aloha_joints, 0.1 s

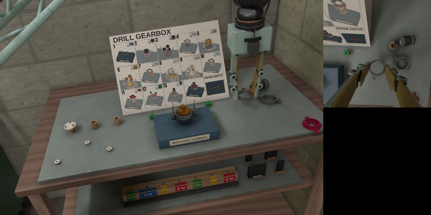R joints 49 61 73 0 46 -44, 663 -730 83, 1 -1 -100, -10 -100 1, 55. Torso joints 164. Camera -162 -364 637, 82 -6 -56, -15 -98 -11
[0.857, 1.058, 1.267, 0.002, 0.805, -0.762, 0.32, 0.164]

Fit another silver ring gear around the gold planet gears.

[0.841, 0.968, 1.369, 0.003, 0.804, -0.479, 0.27, 0.164]
